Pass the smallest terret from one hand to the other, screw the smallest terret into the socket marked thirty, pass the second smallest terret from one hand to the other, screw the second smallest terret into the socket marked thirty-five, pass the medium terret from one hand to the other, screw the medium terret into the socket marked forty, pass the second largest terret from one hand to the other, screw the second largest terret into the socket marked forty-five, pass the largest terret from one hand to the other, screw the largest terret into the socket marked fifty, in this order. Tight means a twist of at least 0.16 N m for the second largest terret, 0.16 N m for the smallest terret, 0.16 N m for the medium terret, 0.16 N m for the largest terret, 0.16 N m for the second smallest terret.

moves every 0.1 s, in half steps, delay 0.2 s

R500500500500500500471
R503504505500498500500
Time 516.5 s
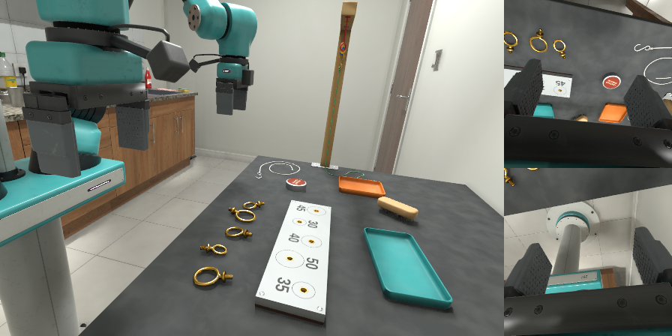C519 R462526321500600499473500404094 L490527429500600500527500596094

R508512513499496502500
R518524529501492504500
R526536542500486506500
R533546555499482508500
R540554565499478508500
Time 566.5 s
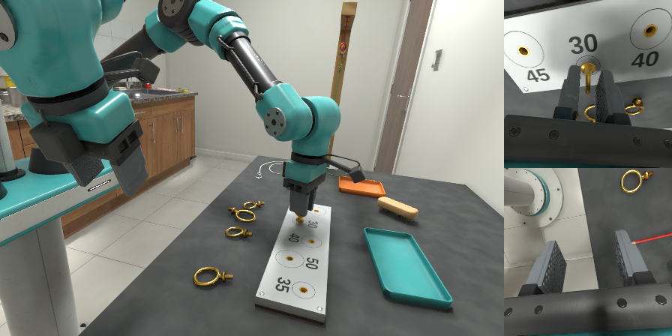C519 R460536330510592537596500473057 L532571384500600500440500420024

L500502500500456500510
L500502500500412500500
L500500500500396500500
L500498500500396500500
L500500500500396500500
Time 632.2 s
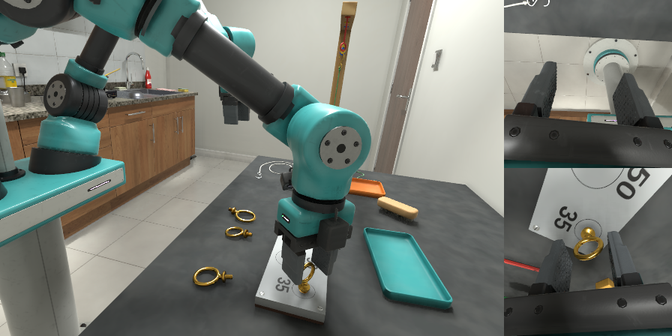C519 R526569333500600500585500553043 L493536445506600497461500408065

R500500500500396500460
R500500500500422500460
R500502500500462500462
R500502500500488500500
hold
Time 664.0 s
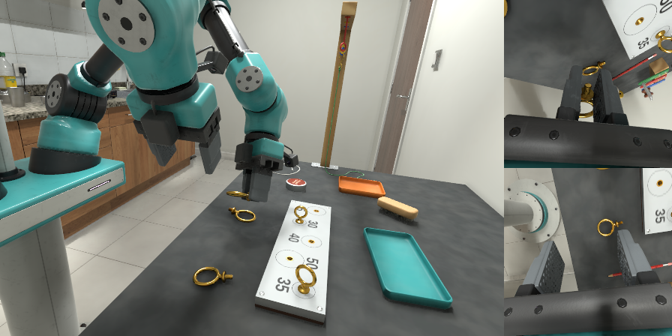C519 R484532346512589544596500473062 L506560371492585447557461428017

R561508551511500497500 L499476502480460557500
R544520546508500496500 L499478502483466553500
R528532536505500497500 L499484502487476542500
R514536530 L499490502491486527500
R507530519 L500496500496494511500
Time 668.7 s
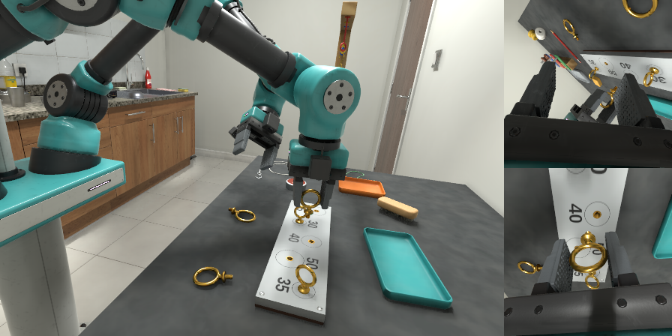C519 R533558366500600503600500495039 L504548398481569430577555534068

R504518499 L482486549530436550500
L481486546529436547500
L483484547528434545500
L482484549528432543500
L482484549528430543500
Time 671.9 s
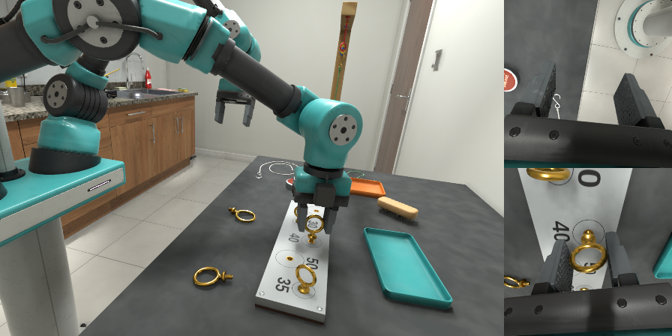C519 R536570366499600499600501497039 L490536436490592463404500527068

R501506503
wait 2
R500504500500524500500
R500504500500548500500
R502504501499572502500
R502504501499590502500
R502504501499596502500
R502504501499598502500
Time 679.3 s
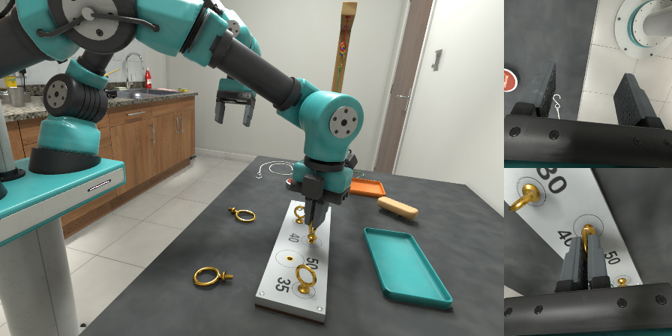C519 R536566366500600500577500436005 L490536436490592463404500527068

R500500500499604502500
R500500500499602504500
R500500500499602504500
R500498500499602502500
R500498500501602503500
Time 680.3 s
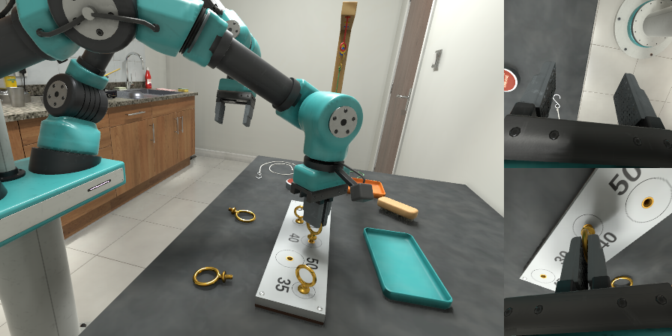C519 R536566366500600499412500453005 L490536436490592463404500527068

R500498500502604501500
R500498500500604500500
R500498500500604500500
R500498500500600500500
R500498500500594500523
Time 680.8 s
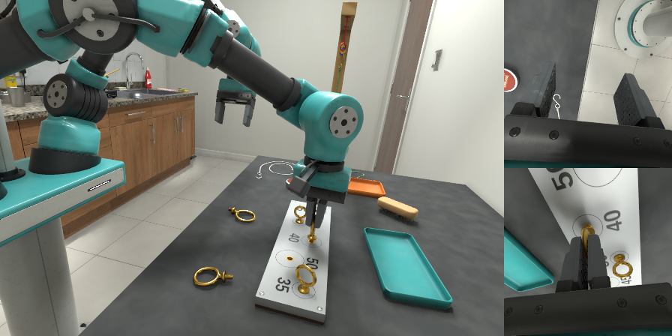C519 R536566366500600500412500548005 L490536436490592463404500527068

R500498500500562500500
R500498500500528500500
hold
hold
hold
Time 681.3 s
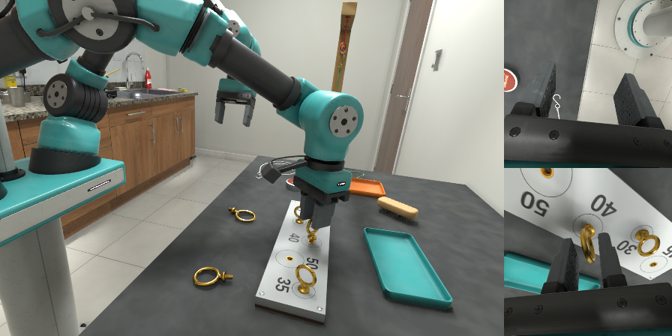C519 R536566366500600500453500588028 L490536436490592463404500527068

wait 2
R500500500500456500519
R500500500500412500500
R500500500500396500500
R500500500500394500500
R500500500502394501500
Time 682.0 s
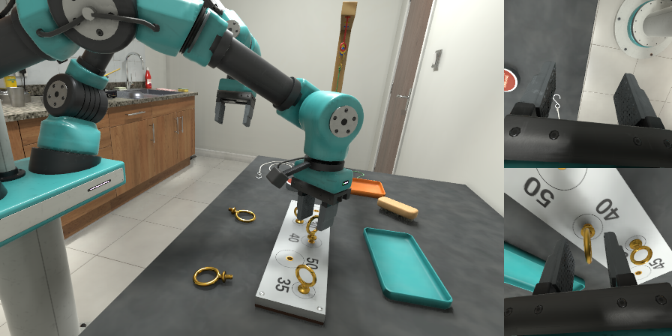C519 R536566366500600500427500569041 L490536436490592463404500527068

R500500500502398501500
R500500500501396498500
R500500500501394498500
R500500500500396500500
R500500500500396500500
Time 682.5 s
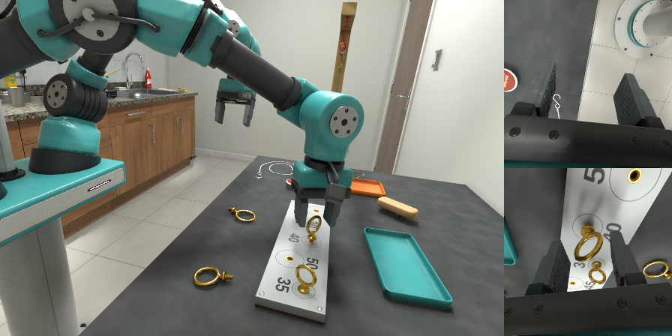C519 R536566366500600500403500476047 L490536436490592463404500527068

R502500501500396500500
R500500500502396501500
R500500500502396501500
R500500500501394498500
R500500500501398498500
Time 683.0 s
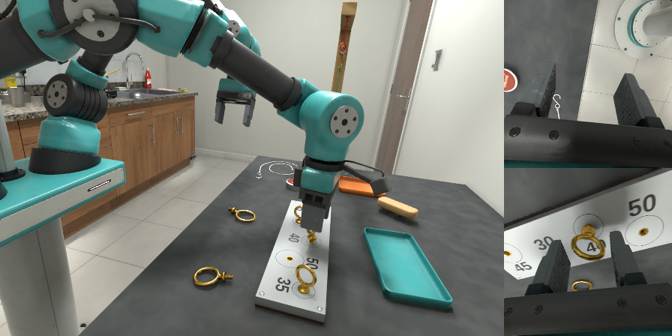C519 R536566366500600500467500406047 L490536436490592463404500527068

R500500500500396500500
R500500500500396500500
R500500500500396500500
R500500500500396500500
R500500500501396498500
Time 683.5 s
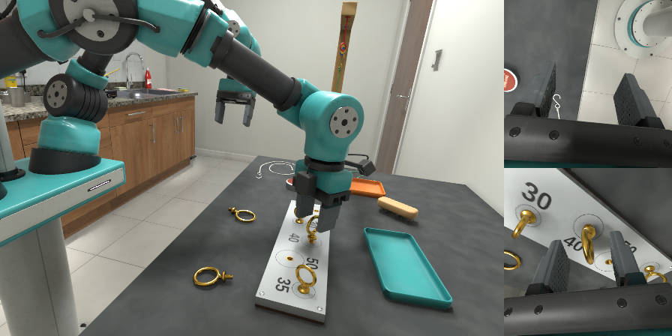C519 R536566366500600500562500421047 L490536436490592463404500527068

R500500500503396499500
R500500500500398500500
R500500500500396500500
R500498500500396500500
R500500500501396498500
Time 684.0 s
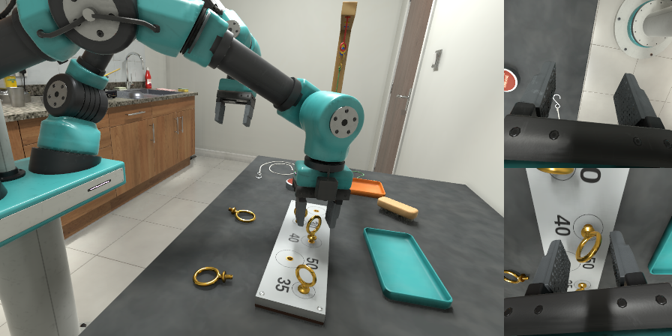C519 R536566366500600500600500510047 L490536436490592463404500527068

R500500500503398499500
R501500498502396501500
R500502500500396500500
R500500500501398498460
R500500500501420498460
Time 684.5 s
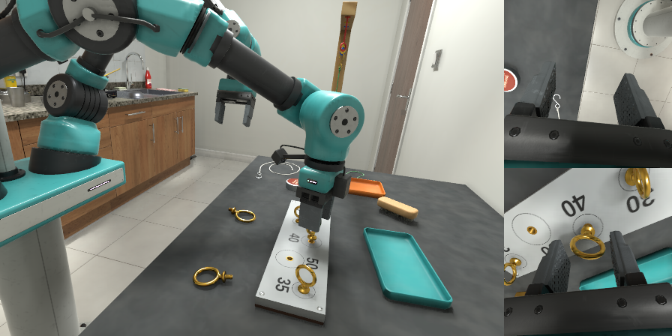C519 R536566366499600500546500589047 L490536436490592463404500527068

R500502500500458500460
R500502500500486500466
hold
hold
hold
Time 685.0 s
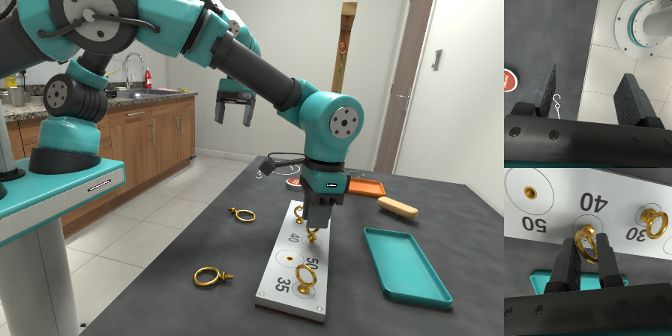C519 R536567366500600500489500599017 L490536436490592463404500527068

hold
hold
R500500500500544500500
R500500500500590500500
R500500500499606502500
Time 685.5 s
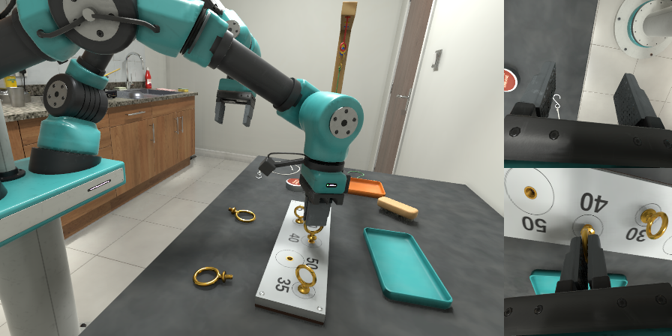C519 R536567366500600500493500600005 L490536436490592463404500527068

R500500500499602502500
R500500500499602502500
R500500500499604502500
R500500500499606502500
R500500500499604502500
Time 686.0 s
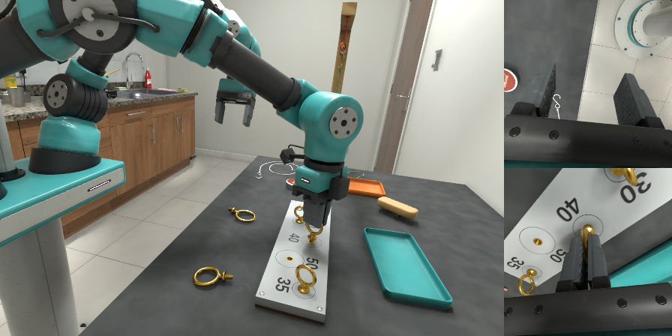C519 R536567366500600500580500560005 L490536436490592463404500527068

R500500500499602502500
R500500500499604502500
R500500500499606502500
R500500500499604502500
R500500500499604502500
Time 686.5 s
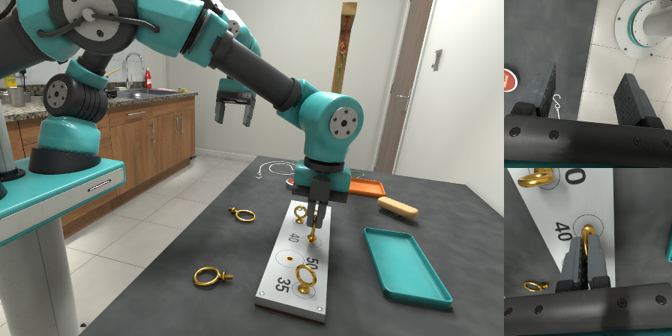C519 R536567366500600500594500466005 L490536436490592463404500527068

R500498500499604502500
R500498500499604502500
R500498500499604502500
R500498500499606502500
R500498500499606504500
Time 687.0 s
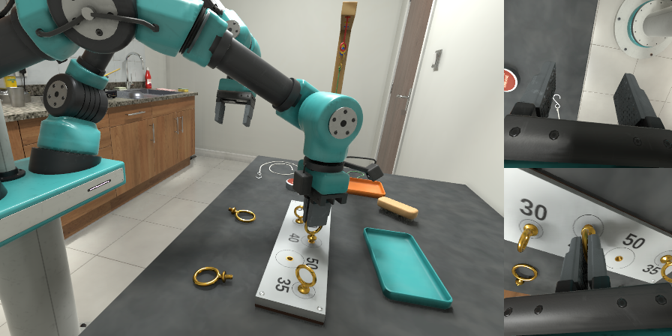C519 R536567366501600500523500403005 L490536436490592463404500527068

R500498500499604504500
R500498500501604503500
R500498500501604503500
R500498500501604503500
R500498500501606503500
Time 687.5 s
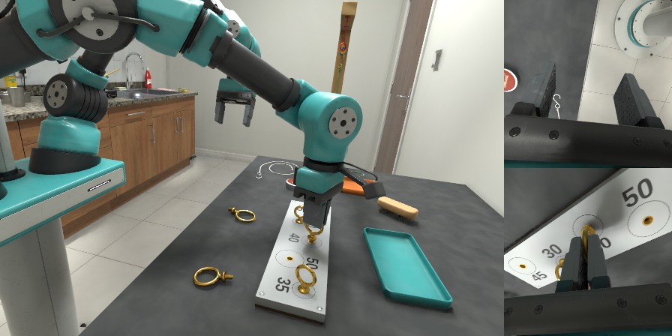C519 R536567366501600500430500428005 L490536436490592463404500527068

R500498500501604503500
R500498500500604500500
R500498500500604500500
R500498500500606500500
R500498500500604500500
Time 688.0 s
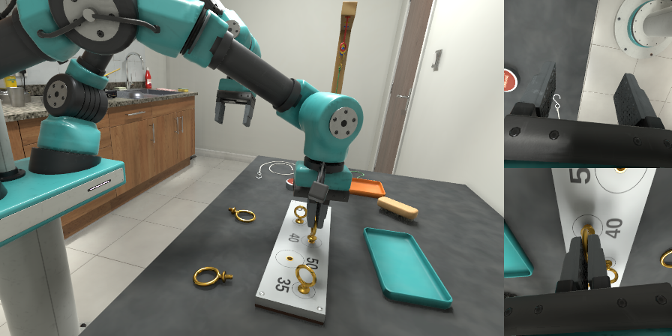C519 R536567366500600500402500520005 L490536436490592463404500527068

R500498500500606500523
R500498500499578502500
R500500500499540502500
R500502500500514500500
R500500500
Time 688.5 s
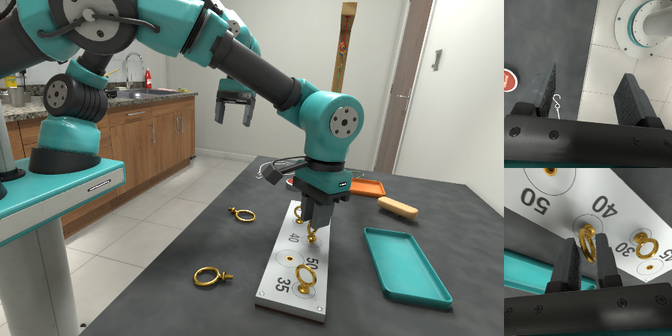C519 R536566366499600500451500587024 L490536436490592463404500527068

hold
hold
R500500500500456500519
R500500500500410500500
R500500500500398500500
R500500500503398499500
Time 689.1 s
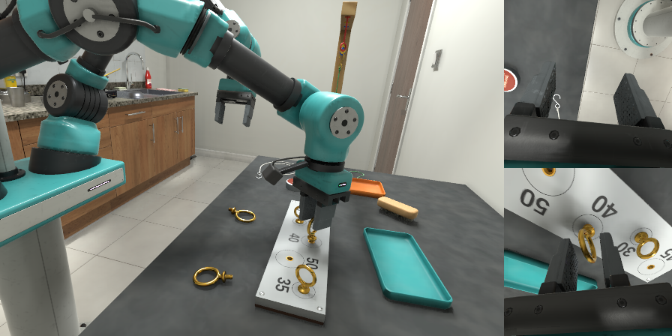C519 R536567366500600500441500581032 L490536436490592463404500527068

R500500500503396499500
R500500500500396500500
R500500500500396500500
R500500500500394500500
R500500500501394498500
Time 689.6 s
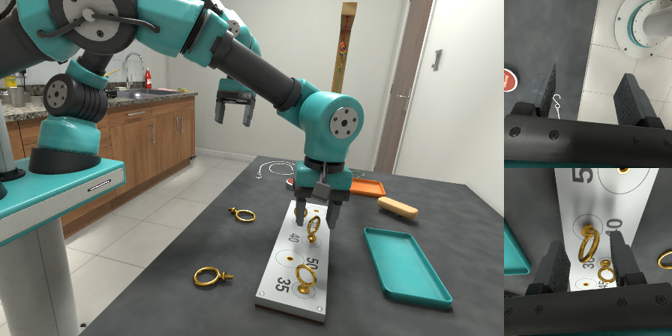C519 R536567366500600500400500496047 L490536436490592463404500527068

R500500500501396498500
R500500500500396500500
R500500500500396500500
R500500500502396501500
R500500500502396501500
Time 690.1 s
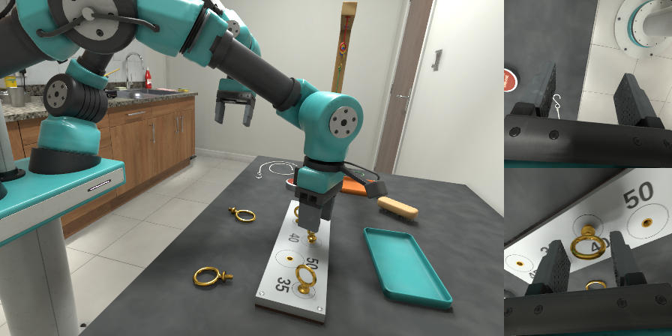C519 R536566366500600500449500414047 L490536436490592463404500527068

R500500500500394500500
R500500500501396498500
R500500500501396498500
R500500500500396500500
R500500500500396500500
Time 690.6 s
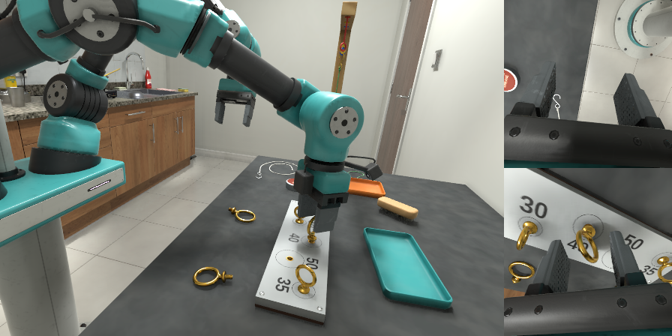C519 R536567366500600500545500411047 L490536436490592463404500527068

R500500500500394500500
R500500500500396500500
R500500500501398498500
R500500500503396499500
R500498500500396500500
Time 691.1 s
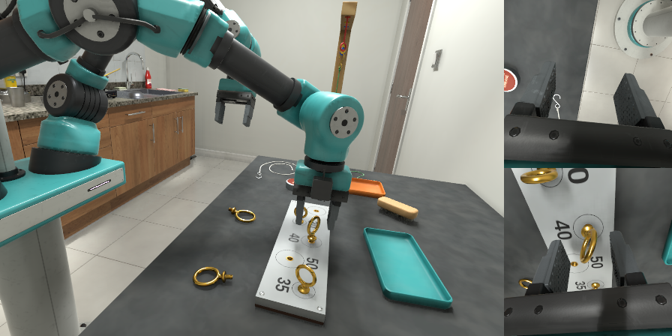C519 R536567366500600500599500490047 L490536436490592463404500527068

R500500500500396500500
R500500500500396500500
R500502500501396498500
R500500500503396499500
R500498500502394501460
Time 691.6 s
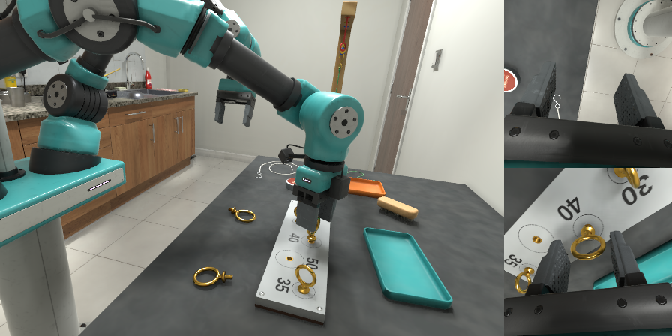C519 R536566366500600500563501578047 L490536436490592463404500527068

R500500500500422500460
R500502500500460500460
R500502500500486500462
hold
R500502500
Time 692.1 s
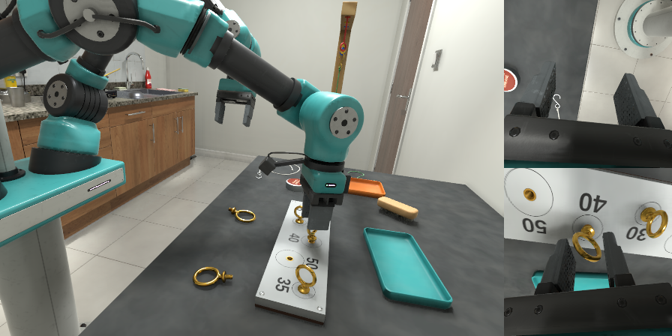C519 R536567366499600500491500600030 L490536436490592463404500527068

hold
hold
hold
R500500500500544500500
R500500500500590500500
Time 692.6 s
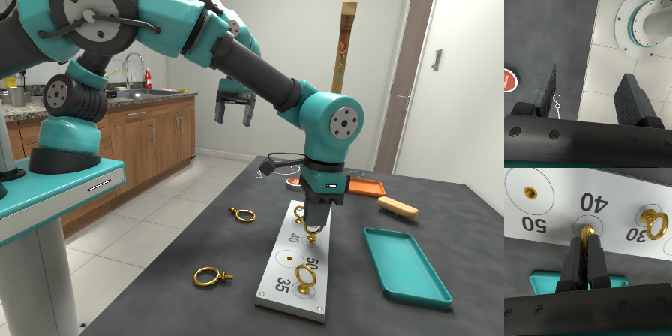C519 R536567366500600500489500599006 L490536436490592463404500527068

R500500500500604500500
R500500500500604500500
R500500500499604502500
R500500500499604502500
R500500500499606502500
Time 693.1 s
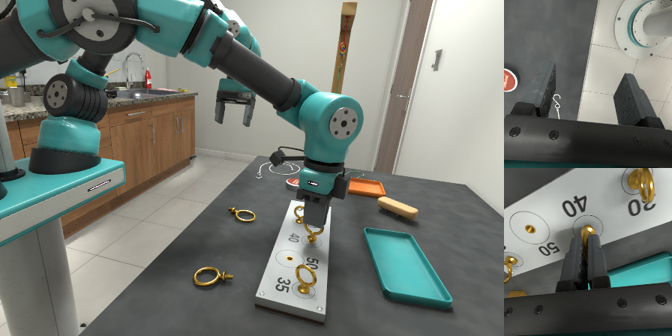C519 R536567366500600500558500581005 L490536436490592463404500527068

R500500500499606502500
R500500500499604502500
R500500500499602502500
R500500500499604502500
R500500500499604502500
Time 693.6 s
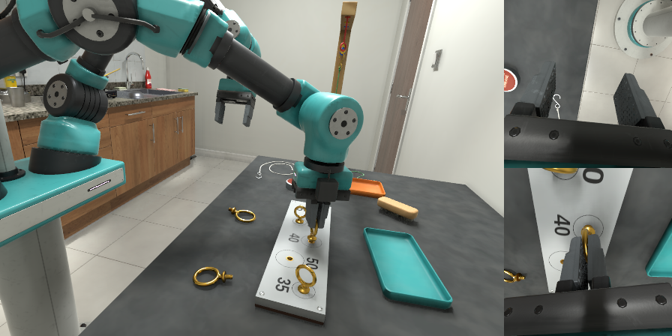C519 R536567366500600500600500494005 L490536436490592463404500527068

R500500500499604502500
R500500500499604502500
R500500500499604502500
R500500500499606504500
R500500500499604504500
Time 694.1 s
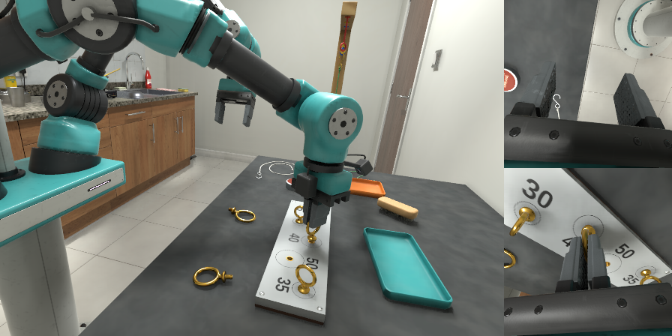C519 R536567366501600500550500414005 L490536436490592463404500527068

R500500500499604504500
R500500500499606502500
R500500500501604503500
R500500500501606503500
R500500500501606503500
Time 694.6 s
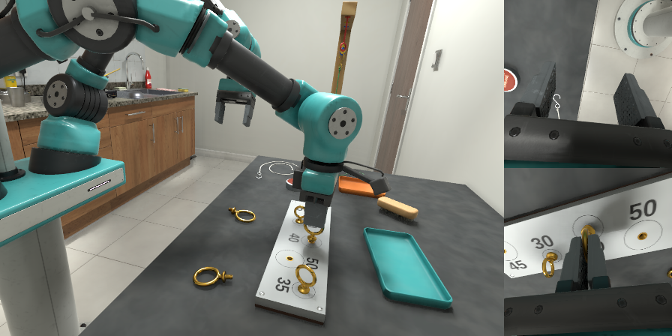C519 R536567366501600500455500411005 L490536436490592463404500527068

R500500500501602503500
R500498500501604503500
R500498500502604501500
R500498500500604500500
R500498500500604500500
